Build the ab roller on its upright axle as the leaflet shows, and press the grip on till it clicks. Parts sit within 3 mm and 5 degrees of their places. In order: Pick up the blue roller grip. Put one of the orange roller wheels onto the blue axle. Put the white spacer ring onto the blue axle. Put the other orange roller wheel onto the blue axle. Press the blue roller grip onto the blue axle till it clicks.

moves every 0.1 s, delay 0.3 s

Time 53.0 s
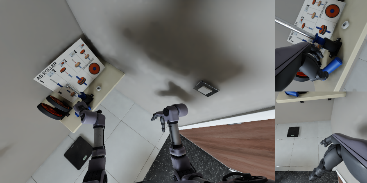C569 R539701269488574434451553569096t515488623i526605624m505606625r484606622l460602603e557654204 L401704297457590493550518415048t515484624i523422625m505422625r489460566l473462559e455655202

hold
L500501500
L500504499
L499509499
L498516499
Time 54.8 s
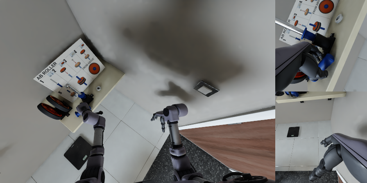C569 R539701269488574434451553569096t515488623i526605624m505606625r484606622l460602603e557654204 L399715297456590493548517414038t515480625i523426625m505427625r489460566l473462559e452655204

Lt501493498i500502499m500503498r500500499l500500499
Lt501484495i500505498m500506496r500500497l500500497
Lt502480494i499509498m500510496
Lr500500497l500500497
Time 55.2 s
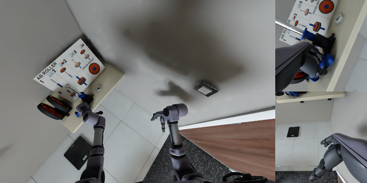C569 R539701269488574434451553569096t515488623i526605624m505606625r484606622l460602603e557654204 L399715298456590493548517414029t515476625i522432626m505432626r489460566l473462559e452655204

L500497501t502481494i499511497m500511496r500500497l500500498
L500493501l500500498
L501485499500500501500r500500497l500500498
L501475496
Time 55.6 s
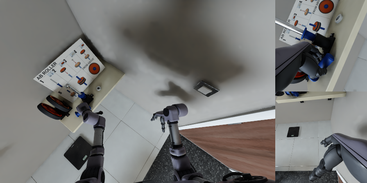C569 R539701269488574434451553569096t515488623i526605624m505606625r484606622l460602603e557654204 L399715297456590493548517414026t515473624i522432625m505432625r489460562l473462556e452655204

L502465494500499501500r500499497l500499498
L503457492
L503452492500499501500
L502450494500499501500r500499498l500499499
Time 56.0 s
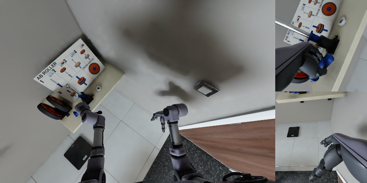C569 R539701269488574434451553569096t515488623i526605624m505606625r484606622l460602603e557654204 L399707297456589494548518414026t515473624i522432625m505433625r489460559l473462554e453655202

L500448498500499500500
L498448503501500499500
L497447506r500499500l500499499
L497452508499501499500
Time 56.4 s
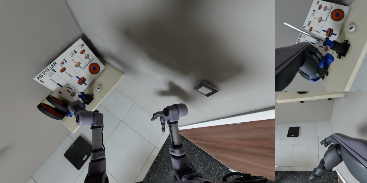C569 R539701269488574434451553569096t515488623i526605624m505606625r484606622l460602603e557654205 L401687294455589494549519415026t515473624i522432625m505433625r488458556l473461552e457655199

L498462508
L499473507499500500500
L500485504499500501500
L500494502
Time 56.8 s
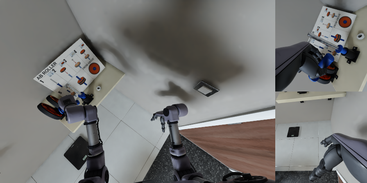C569 R539701269488574434451553569096t515488623i526605624m505606625r484606622l460602603e557654204 L400666296457590495548518414026t515473624i522432625m505433625r488457556l472460551e456654205

hold
hold
hold
B500501502
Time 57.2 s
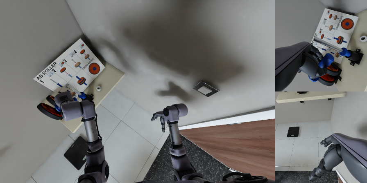C569 R539701269488574434451553569096t515488623i526605624m505606625r484606622l460602603e557654204 L399660298456590494548518414026t515473624i522432625m505433625r488457556l472460551e456654211

B501504509
B501507518
B501511528
B500515537
B500519546
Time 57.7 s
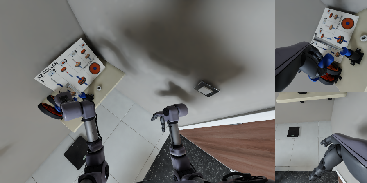C568 R539699266489574434450553568096t515488623i526605624m505606625r484606622l460602603e558651202 L399658293456590493550518415026t515473624i522432625m505433625r488457556l472460551e456651206

B501523553
B501525560
B501528568
B500530572
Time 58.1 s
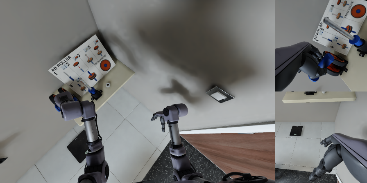C568 R532698266487574434452553570096t515488623i526605624m505606625r484606622l460602603e550651202 L393657296456590494548518414026t515473624i522432625m505433625r488457556l472460551e449651209

B500532576
B500533579
B500533581
B500534583
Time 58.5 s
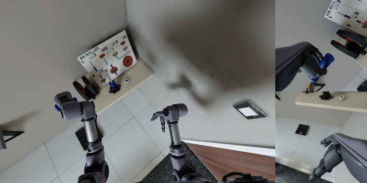C568 R533697270490574434449553567096t515488623i526605624m505606625r484606622l460602603e553650206 L392656294456590492551518416026t515473624i522432625m505433625r488457556l472460551e451650209

B500534583
B500534583
B500533580
B500531575
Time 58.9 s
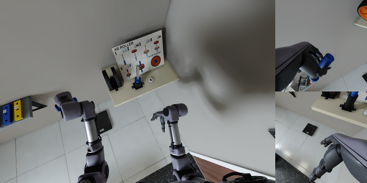C569 R532700265490574434449553567096t515488623i526605624m505606625r484606622l460602603e553652201 L392659289456590492551518416026t515473624i522432625m505433625r488457556l472460551e451653204

B501529570
B501527565
B501525560
B500521551
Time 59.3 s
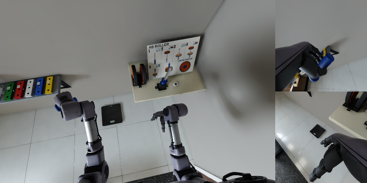C568 R529701271491574433448553567096t515488623i526605624m505606625r484606622l460602603e551653207 L389660294456590492552518416026t515473624i522432625m505433625r488457556l472460551e449654209

B500518544
B501514535
B501510525
B501506516
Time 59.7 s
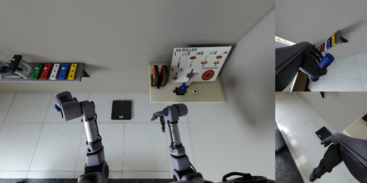C568 R529698263490574434449553568096t515488623i526605624m505606625r484606622l460602603e548651200 L389657288456590493551518416026t515473624i522432625m505433625r488457556l472460551e447651202

hold
hold
hold
hold
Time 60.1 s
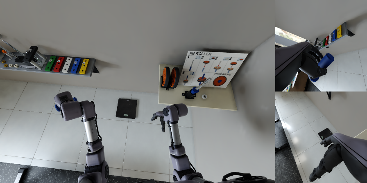C568 R535700266488574434451553569096t515488623i526605624m505606625r484606622l460602603e553652201 L395658294456590494549518414026t515473624i522432625m505433625r488457556l472460551e452652207

hold
R502500503502499500500t500502501i500499501m500498500r500498500l500499501
R506501507506497500500t500505501i500495501m500495500r500495500l501496502
R510501512510495499500t500508501i499492501m500492500r501492500l501494503
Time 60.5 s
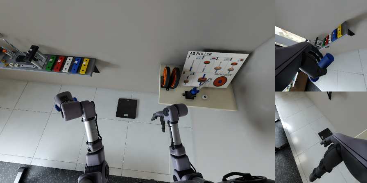C569 R537700265488574434451553569096t515488623i526605624m505606625r484606622l460602603e556652200 L398659293456590494548518414026t515473624i522432625m505433625r488457556l472460551e454653207

R512501516513493499500t500509501i499491500m500490500r501490500l501493503
R513500520516491498500t500510500i500495499m500489500r501490500l501494503
R514499522517490498500t500510500i500497498m500489500r501490500l501494503
R512497523517490498500t500511500i500496499m500489500r501490500l501493502
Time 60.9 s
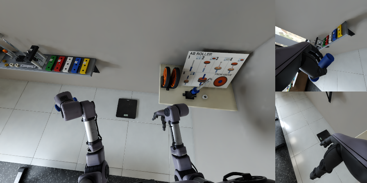C569 R540701268491579440449548571091t515493624i525597627m505601625r484601622l461598605e558652200 L398659293456590494548518414026t515473624i522432625m505433625r488457556l472460551e454653207

R511496524517490498500t500511500i499493500m500489500r501489500l502491502
R510495526517490498500t500511500i499490500m500489500r501489500l502491501
R509494526517490498500t500503500i499489500m500495500r500495500l501495500
R508493526517490498500t500502500i499491500m500496500r500496500l501497500
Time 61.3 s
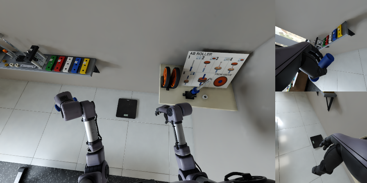C569 R545701277500591459439532573068t515506624i525591626m505587625r486588622l463590609e562653201 L398659293456590494548518414026t515473624i522432625m505433625r488457556l472460551e454653207

R507493526517490498500t500503500i500496500l501497500
R506492525517490498500i500498500l501496500
R506491524516490497500t500506499i500496499m500498499
R506491522516490497500t500501500i500499500m500499500
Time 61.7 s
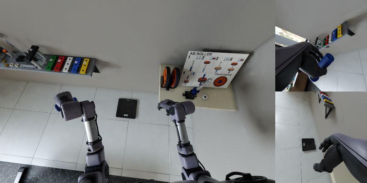C569 R550698289507598483430517569049t515514625i523578626m505578625r486578622l465581610e566653203 L398659293456590494548518414026t515473624i522432625m505433625r488457556l472460551e454653207

R506491521517490496500m500501500
R506491518516490496500m500501500
R505491516516490496500
R506492515516489495500
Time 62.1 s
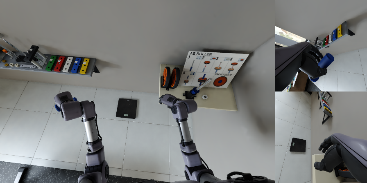C569 R552695301512599509420504560041t515519624i523575625m505575625r487577622l466577610e570652204 L398659293456589494548518414026t515473624i522432625m505433625r488457556l472460551e454653207

R505493512516489495500
R505494511516489495500
R504495510516489495500
R503496511516490495500
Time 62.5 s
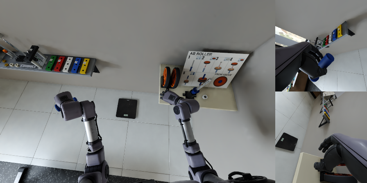C569 R555691309515593534412497547044t515517625i523576626m505576625r487577622l466577610e575652204 L398659293456590494548518414026t515473624i522432625m505433625r488457556l472460551e454653207

R502497512515490495500
R501498516516490495500 Lt501481495m500510497
R501498520516490494500
R500498524517491494500
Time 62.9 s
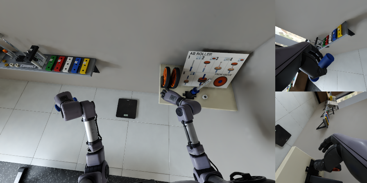C569 R557688314514581556405495531044t515517625i523576626m505576625r487577622l466577610e579651202 L398659293456590494548518414026t515473624i522432625m505433625r488457556l472460551e454653207

R500499528517493495500
R501500529514495496500
R502502528511496497500
R502505525507498498500
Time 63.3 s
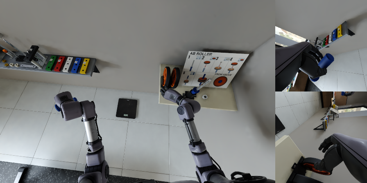C569 R557686324511565576401497516044t515517625i523576626m505576625r487577622l466577610e582650205 L398659293456589494548518414026t515473624i522433625m505433626r488457556l472460551e454653207

R502508522
R501508515
R501506510500500500500
hold
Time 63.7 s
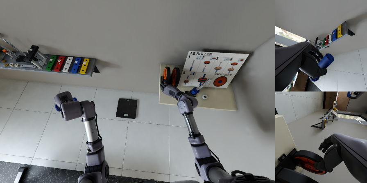C569 R557687336509551586401499510044t515517625i523576626m505576625r487577622l466577610e582651213 L398659293456589494548518414026t515473624i522433625m505433626r488457556l472460551e454653207

hold
hold
Rt500504500i500496500m500497501r500496500l501497500
Rt500507500i499492500m500494501r501493500l501494500
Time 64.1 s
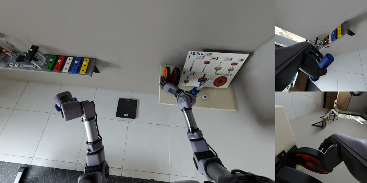C569 R558689341509550586401500511044t515517625i523576626m505576625r487577622l466577610e582651218 L398659293456589494548518414026t515473624i522433625m505433626r488457556l472460551e454653207

Rt500510500i499489500m500491500r501490500l502491500
Rt500511500i499489500m500489500r501489500l502490500
Rt500509500i499494500m500494500r500494500l502490500
Rt500499500i500498500m500495500r500495500l501495500
Rt501509497i499493498m500498499r500498499l501495500
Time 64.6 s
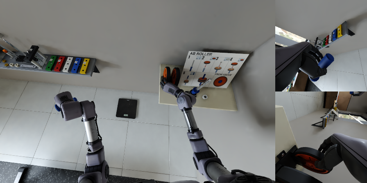C569 R558689340509550586401500511031t515524625i522569626m505571626r487570622l467571610e582651218 L398659293456589494548518414026t515473624i522433625m505433626r488457556l472460551e454653207

Rt502524492i499486495m500494497r500496499l501496500
Rt504537485i498481493m500492496r500495498
Rt504538484i498480492m500491496
R500496500t504538483i498479492
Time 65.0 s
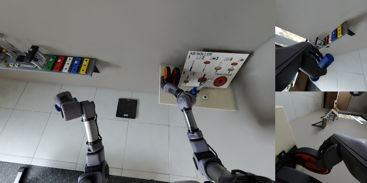C569 R558689340509550586401500511024t515525625i522564626m505564626r488564622l469562610e582651218 L398659293456589494548518414026t515473624i522433625m505433626r488457556l472460551e454653207

R500490500t504537484 Lt503480494m500511496
R500481501t504535485
R499471501501499499500t504533487i498480493
R497463501503498498500t504531488i499482494m500492497
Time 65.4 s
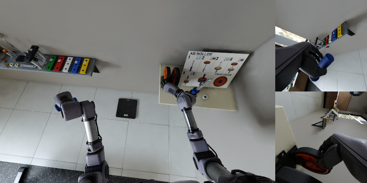C569 R558689340509550586401500510021t515528624i522564626m505564625r488564622l470559610e582651218 L398659293456589494548518414026t515473624i522433625m505433626r488457556l472460551e454653207

R493462501505497495500t503529489
R489462502507495492500t503528490i499483494m500493497r500495498
R486464503510494489500t503526490i499484494
R488466502511493486500t503526491i499484495r500496499
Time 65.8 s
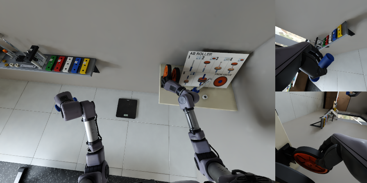C569 R557678341508549587400501509021t515528624i522564626m505564625r488564622l470559610e583651218 L398659293456590494548518414026t515474624i522433625m505433625r488457556l472460551e454653207

R491469500510494485500t502525491
R497473499509495484500t502527490i499483494
R502476498508496482500
R509481497505498482500
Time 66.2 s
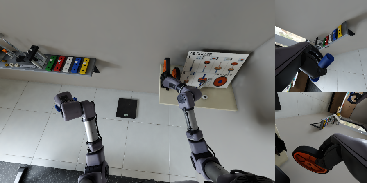C569 R552662342507537593401516502021t516528624i522564626m505564625r488564622l470559610e578652219 L398659293456589494548518414026t515474624i522433625m505433625r488457556l472460551e454653207

R515485496503500481500t502528490m500492497r500495498
R520488496501502481500t502529489i499482494
R523490496499503481500
R526490496499504480500
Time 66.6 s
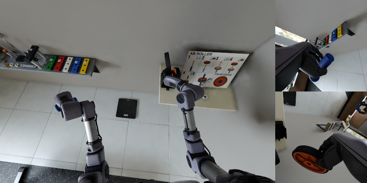C569 R553651341509525596409540499021t515528624i522564626m505565625r488564622l470559610e574652220 L398659293456589494548518414026t515474624i522433625m505433625r488457556l472460551e454653207

R528489497499505481500
R529486497499505481500
R529483497499505481500
R529479495500506480500
